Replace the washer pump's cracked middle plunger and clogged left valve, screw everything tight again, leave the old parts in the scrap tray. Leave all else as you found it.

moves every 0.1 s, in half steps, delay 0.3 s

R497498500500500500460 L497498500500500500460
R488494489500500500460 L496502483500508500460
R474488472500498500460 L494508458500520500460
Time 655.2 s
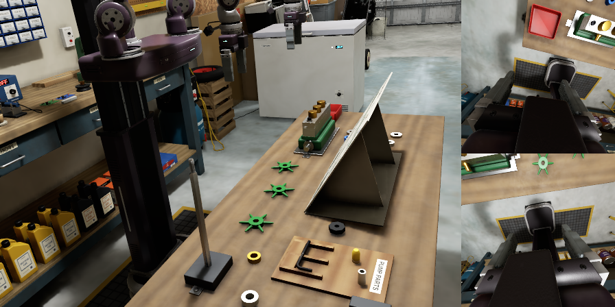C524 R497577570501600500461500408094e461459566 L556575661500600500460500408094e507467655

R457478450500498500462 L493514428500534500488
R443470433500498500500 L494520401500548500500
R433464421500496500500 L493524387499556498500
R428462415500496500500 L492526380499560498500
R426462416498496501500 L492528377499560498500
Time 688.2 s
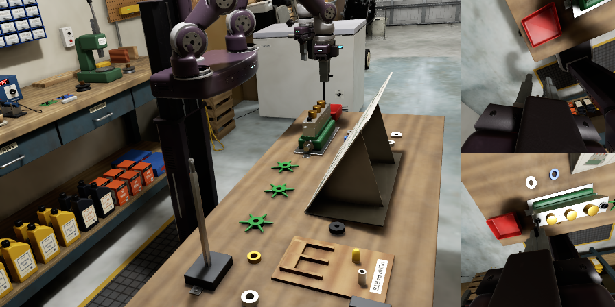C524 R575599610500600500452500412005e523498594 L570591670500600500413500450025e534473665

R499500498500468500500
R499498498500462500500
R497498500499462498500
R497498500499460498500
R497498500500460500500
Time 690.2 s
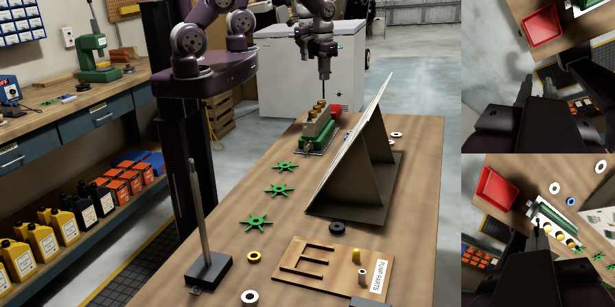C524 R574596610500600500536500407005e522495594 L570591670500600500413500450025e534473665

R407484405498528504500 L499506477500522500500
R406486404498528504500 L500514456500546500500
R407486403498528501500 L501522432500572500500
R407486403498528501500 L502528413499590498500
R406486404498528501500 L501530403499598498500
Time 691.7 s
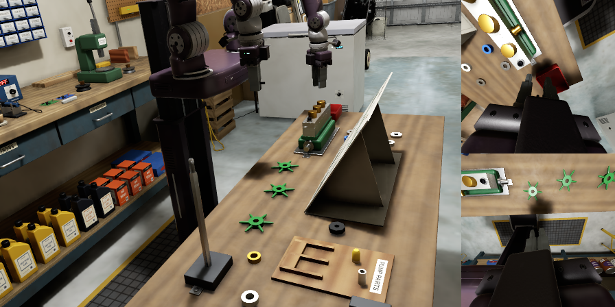C524 R510582542501600502468502405005e476468566 L572608620500600501470499595025e548486634

L500502490497512500500
R498498501
hold
L498498501500500500500
hold
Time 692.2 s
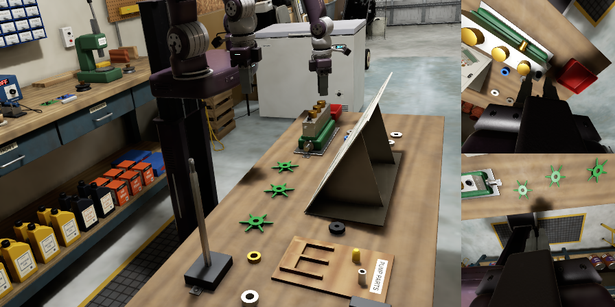C524 R505581537500600500463500407005e474468565 L573611610500600500505500600025e549490628

hold
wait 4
R498498504
L498500504
hold
hold
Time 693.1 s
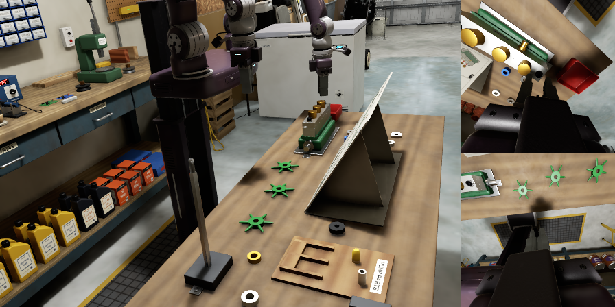C524 R505581537500600500463500407005e474468565 L573611610500600500505500600025e549490628

L498498501
L498500501500500500491
L501508504
L504518507
L502528506
L501530502
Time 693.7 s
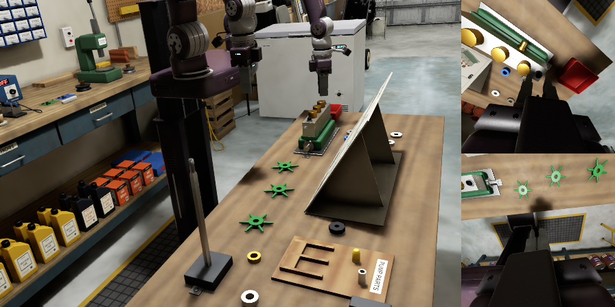C524 R505581537500600500463500407005e474468565 L573611611500600500505500600016e549490628

L498522501
L498512501
L497510500
L497510500500500500484
hold
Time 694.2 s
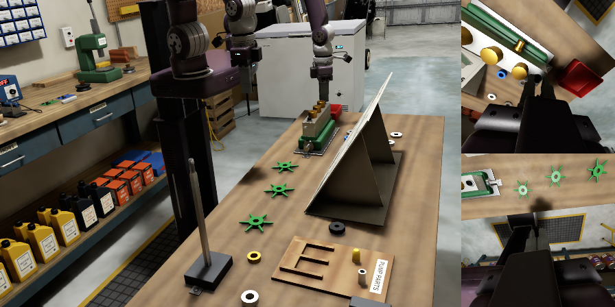C524 R505581537500600500463500407005e474468565 L574618611500600500505500600016e552495626

hold
hold
L500500503500498500500
L500500503500486500500
L500500503500468500500
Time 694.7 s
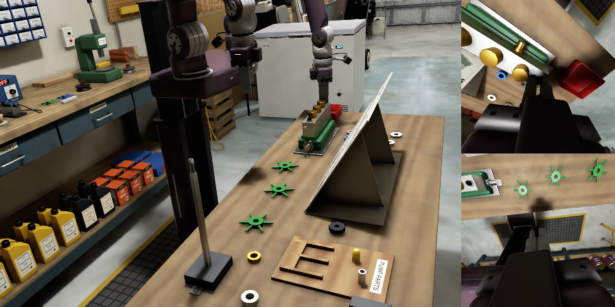C524 R505581537500600500463500407005e474468565 L573619611500600500505500600012e553496626

L500498503500434500500
L500498503500402500500
L500498503500386500500
L500498503500382500500
L500498503500380500500
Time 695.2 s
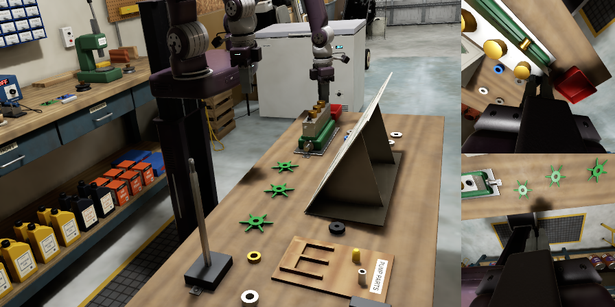C524 R505581537500600500463500407005e474468565 L573619611500600500479500598012e553496626

L500500503500380500500
L500500503500382500500
L500500503500382500500
L500500503500382500500
L500498503500382500500
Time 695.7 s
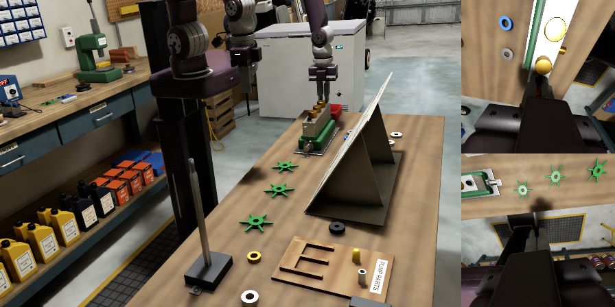C524 R505581537500600500463500407005e474468565 L573619611500600500404500527012e553496626

L498498504500380500500
L498498504498382501500
L500498503498382501500
L500500503500382500500
L500500503500382500500
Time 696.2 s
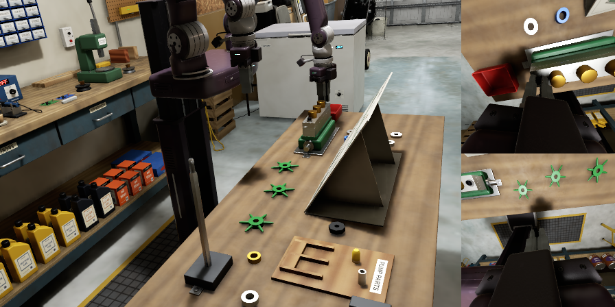C524 R505581537500600500463500407005e474468565 L573619611500600500432500426012e552496626

L500500503500382500500
L500500503500380500500
L500500503500380500500
L500500503500382500500
L500500503500382500500
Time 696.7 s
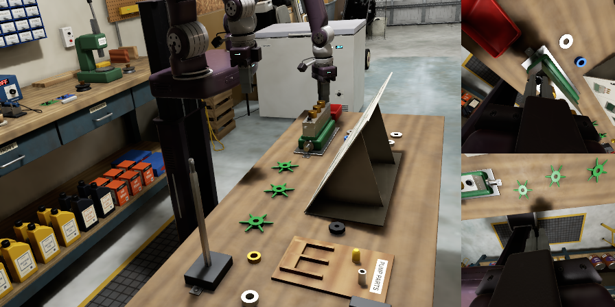C524 R505581537500600500463500407005e474468565 L573619611500600500534500406012e552496626

L500500503500382500500
L500500503500382500500
L500500503500382500500
L500500503500390500500
L500500503500430500500
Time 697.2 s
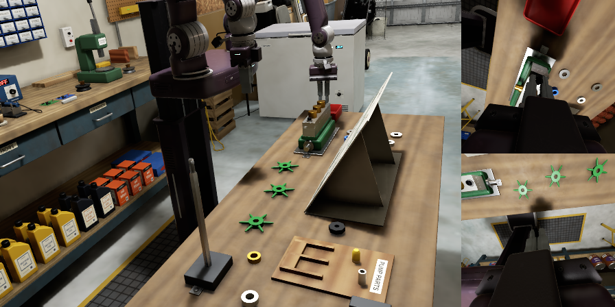C524 R505581537500600500463500407005e474468565 L573619611500600500599500489012e552496626

L500500503500474500500
hold
hold
L498500504500514500510
L499500506500534500505
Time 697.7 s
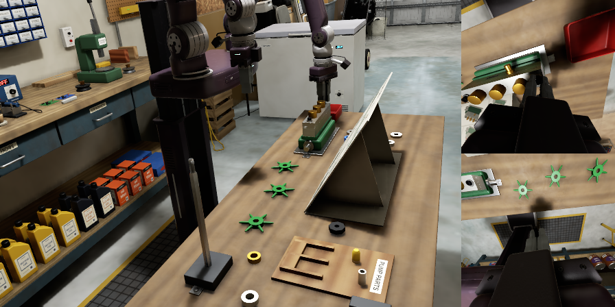C524 R505581537500600500463500407005e474468565 L573619611500600500580500560012e552496626

L498500504500568500500
L498498501500602500500
L498498501500616500500
Re498500501 L498498501500618500500e505498496
L498498501500620500500
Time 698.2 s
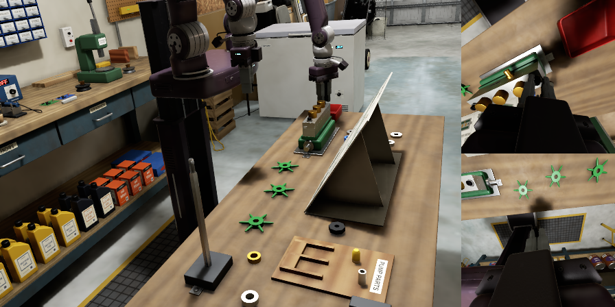C524 R505581537500600500463500407005e474468565 L574619611500600500593500537017e552496627

L498498501500618500500
L498498501500618500500
L498498501500618500500
L498498501500618500500
L498498501500618500500
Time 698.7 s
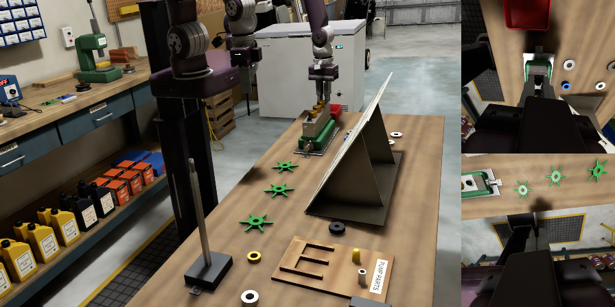C524 R505581537500600500463500407005e474468565 L573619611500600500576500435017e553496626

L498498501500618500500
L498500501500618500500
L498500501500618500500
L498498501500620500500
L498498501500618500500
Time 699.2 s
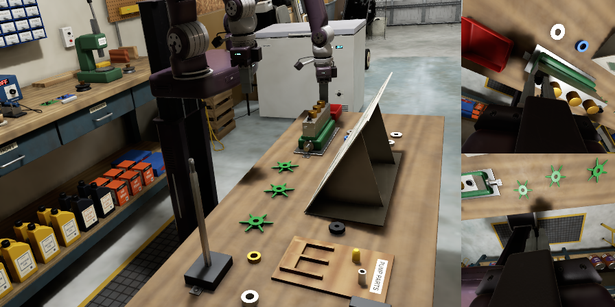C524 R505581537500600500463500407005e474468565 L573619611500600500476500403017e552496626

L497498503500618500500
L497498503500618500500
L498498501500620500500
L498498501500618500500
L498498501500618500500
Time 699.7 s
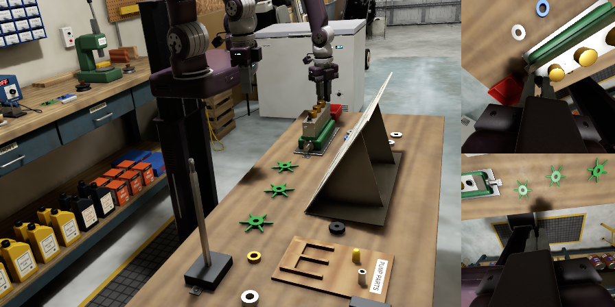C524 R505581537500600500463500407005e474468565 L573619611500600500403500477017e552496626

L500498503499618498500
L500500503499618498500
L498500501500618500500
L498498501500610500500
L498498501500568500500
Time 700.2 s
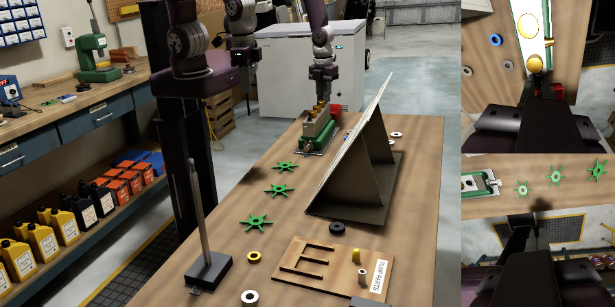C524 R505581537500600500463500407005e474468565 L573619611500600500436500577017e552496627

L498498501500526500500
hold
hold
L498498501499486498483
L497498500499466498500
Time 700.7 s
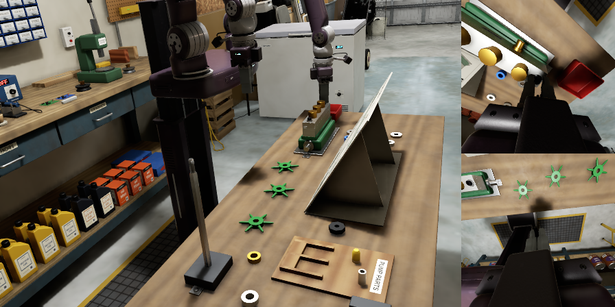C524 R505581537500600500463500407005e474468565 L573619611499600500505500600017e552496626

L495498504500432500500
L495498504500400500500
L497498503500384500500
L497498503500380500500
Re500500500 L497498503500380500500e506498495
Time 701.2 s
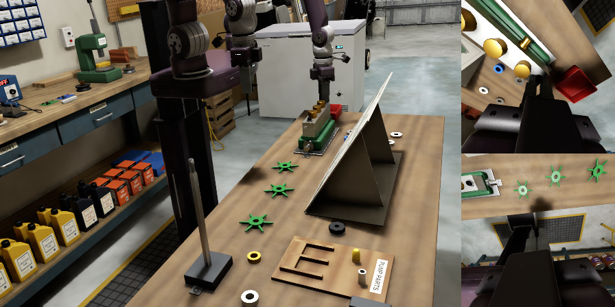C524 R505581537500600500463500407005e474468565 L574619611500600500480500598012e552496626

L497498503498382501500
L498498501498382501500
L498498501500380500500
L498500501501382502500
L500500500500382500500
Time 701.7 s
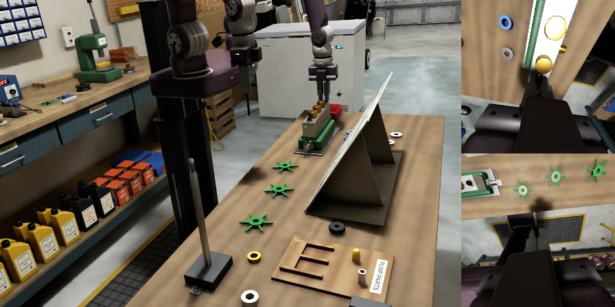C524 R505581537500600500463500407005e473468565 L573619611500600500404500527012e553496626

L500500500500380500500
L501500502500382500500
L501500502499382498500
L501500502499382498500
L503500503499380498500
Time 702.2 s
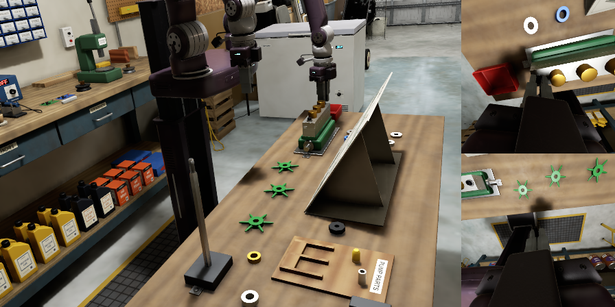C524 R505581537500600500463500407005e474468565 L573618611500600501432500426010e552496626

L503500503500380500500
L503500503500382500500
L501500504499382498500
L502500506499382498500
L502500506500382500500
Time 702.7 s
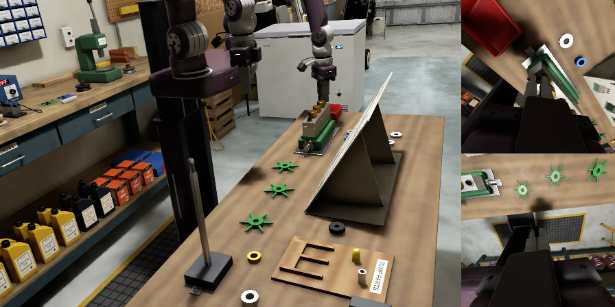C524 R505581537500600500463500407005e474468565 L573618611500600500535500406010e552496626

L501500507500380500500
L501500507502380499500
L499500506503382500500
L498500507501390502500
L498500507500430500500
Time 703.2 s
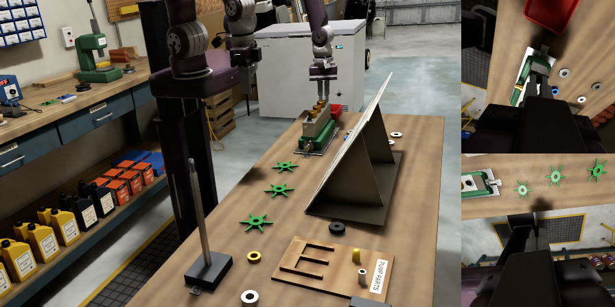C524 R505581537500600500463500407005e474468565 L573618610500600499599500489010e552496626

hold
L498500507502496499500
hold
hold
L500498503500500500500
